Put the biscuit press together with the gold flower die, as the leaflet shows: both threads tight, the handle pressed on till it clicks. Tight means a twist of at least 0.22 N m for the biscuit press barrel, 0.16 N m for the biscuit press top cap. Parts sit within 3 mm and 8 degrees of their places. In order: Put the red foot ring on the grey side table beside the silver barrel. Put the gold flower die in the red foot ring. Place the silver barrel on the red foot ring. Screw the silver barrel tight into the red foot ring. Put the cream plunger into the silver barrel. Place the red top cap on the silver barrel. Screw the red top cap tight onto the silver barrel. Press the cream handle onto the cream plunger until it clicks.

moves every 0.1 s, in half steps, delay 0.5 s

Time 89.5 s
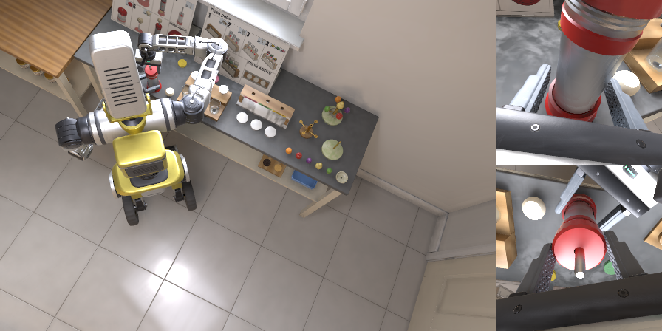C570 R440898492500600500401500516059e513843489 L442922494574536557561500421066e372910397

R500502500500618500500
R500502500500620500500
R500502500500620500500
R500502500500620500500
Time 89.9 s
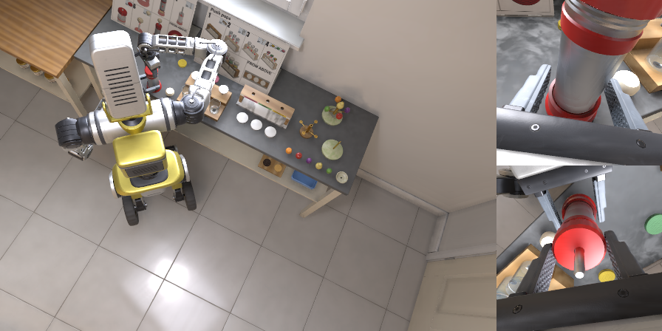C570 R440898492500600500459500591059e512845489 L442922494574536557561500421066e372910397

R500502500500618500500
R500502500500618500500
R500502500500620500500e504504498
R500502498500620500500
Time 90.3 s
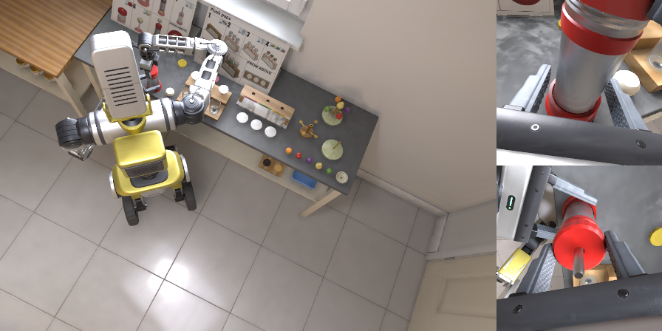C570 R440899492500600500534500594059e512846489 L442922494574536557561500421066e372910397

R500502498500618500500
R500502500500618500500
R500502500500620500500
R500502500500616500500
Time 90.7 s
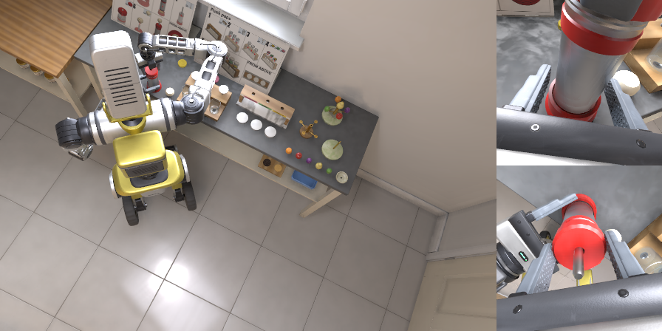C570 R440899492500600500597500524059e512848488 L442922494574536557561500421066e372910397

R500502500500600500500e500502500
R500502500500578500514
R500502500500544500500 L500500500
R498502500500516500500
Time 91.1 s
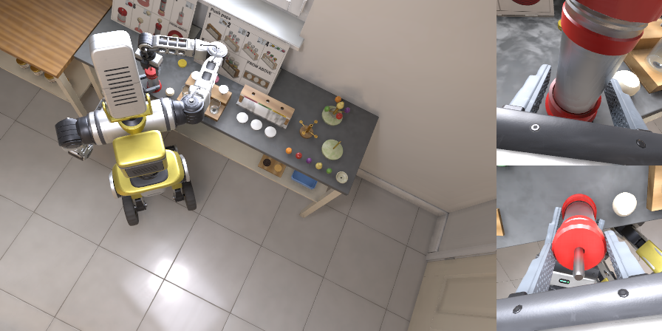C570 R441899492500600500587500450059e512849488 L442922494574536557561500421066e372910397

hold
R500500500500494500500
R502498500500470500500
R500498500500440500500
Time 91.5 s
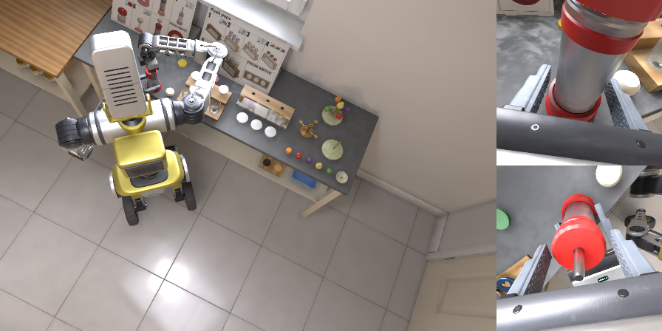C570 R441899492500600500537500407073e512850488 L442922494574536557561500421066e372910397

R500500500500410500500
R500500500500392500500
R500500500500384500500
R500500500500382500500
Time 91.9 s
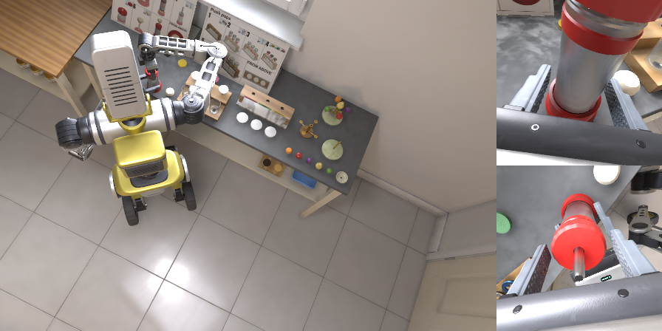C570 R440899492500600500538500408073e512850488 L442922494574536557561500421066e372910397

R500500500500380500500
R500500500500380502500e504488500 L500500500500500500470
R500500500500382502500
R500500500500382500500
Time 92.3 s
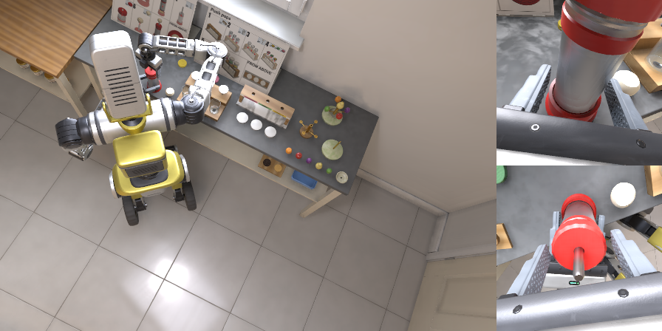C570 R441899492500600500593500462073e512849488 L442922494574536557561500421066e372910397

R500500500500382500500
R500500500500382500500
R500500500500380500500
R500500500500380500500
